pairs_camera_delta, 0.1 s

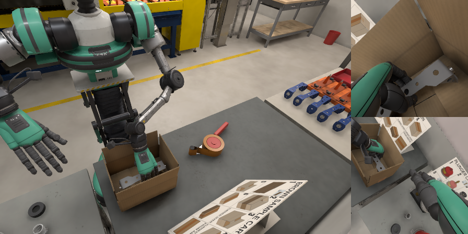R -398 87 548, -24 60 76, 78 59 -22, 29, tips 55 104 74, 27 143 97, 4 153 102, -18 147 95, -39 122 86. L -135 254 778, -7 71 70, -46 -65 61, 6, tips 15 -34 124, 21 -57 125, 4 -53 124, -13 -54 121, -28 -64 109. Base. Camera 796, 7 -71 -70

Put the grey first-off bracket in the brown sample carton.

R: position x=+0 y=+0 z=+0 grip=-1 thumb thumb_x=+0 thumb_y=+0 thumb_z=+0 index index_x=+0 index_y=+0 index_z=+0 middle middle_x=+0 middle_y=-1 middle_z=+1 ring ring_x=+0 ring_y=+0 ring_z=+0 little little_x=+0 little_y=-1 little_z=+1 | L: position x=+0 y=+1 z=+1 rotation rx=+0.1 ry=+0.0 rz=+0.0 grip=-2 thumb thumb_x=+0 thumb_y=-1 thumb_z=+0 index index_x=+0 index_y=+1 index_z=+0 middle middle_x=+0 middle_y=+0 middle_z=+0 ring ring_x=+0 ring_y=+1 ring_z=+0 little little_x=+0 little_y=+0 little_z=+0 | base forward=+0 left=+0 turn_left=+0.0
